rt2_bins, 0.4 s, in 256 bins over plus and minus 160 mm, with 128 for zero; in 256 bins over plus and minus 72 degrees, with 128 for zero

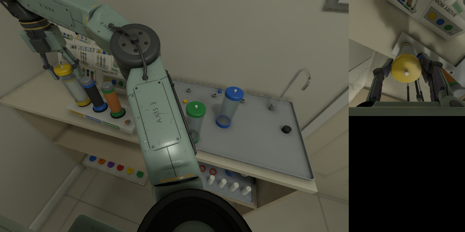R 553 532 1022, 0 0 -100, 47 -88 0, 66. Base. Head 18 49. Camera 230 24 1326, 62 20 -75, 31 -95 0

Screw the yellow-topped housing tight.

0 128 128 128 128 128 208 115 128 128 128 128 128
